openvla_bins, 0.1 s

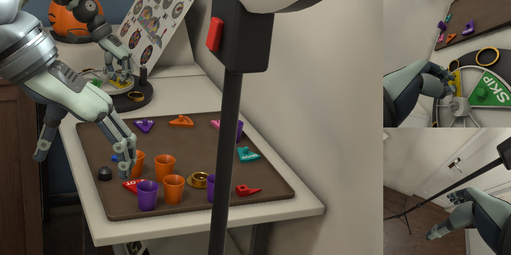R -121 34 708, -6 90 44, 99 10 -6, 81, tips 13 -10 103, 18 89 104, 3 90 105, -11 90 102. L -199 -134 1719, -2 90 44, -94 -17 31, 8, tips 12 -29 104, 20 -50 105, 4 -49 105, -9 -36 47. Base. Camera 707, 6 -90 -44

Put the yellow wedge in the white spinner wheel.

128 128 128 128 128 128 255 128 128 128 128 128 128 128 128 128 128 128 128 128 128 128 128 128 128 47 128 128 128 128 128 128 128 128 128 128 128 128 128 128 128
